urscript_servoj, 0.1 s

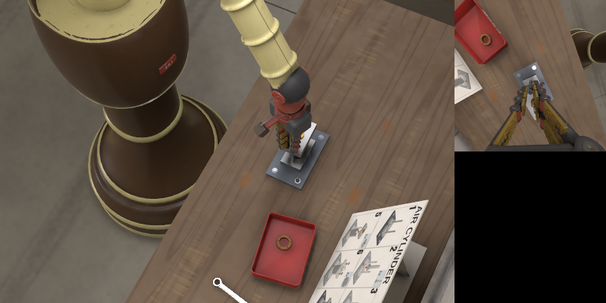R joints -1 26 38 85 0 30 -77, 601 14 138, 0 0 -100, -98 20 0, 12. Torso joints 409. Camera 1104 -602 1767, -34 28 -90, 75 66 -8
servoj([-0.0212, 0.4487, 0.6680, 1.4871, 0.0003, 0.5291, -1.3524])
rq_move(231)
set_torso([0.409])

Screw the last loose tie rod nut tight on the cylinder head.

servoj([-0.0210, 0.4476, 0.6680, 1.4882, -0.0034, 0.5301, -1.3655])
rq_move(202)
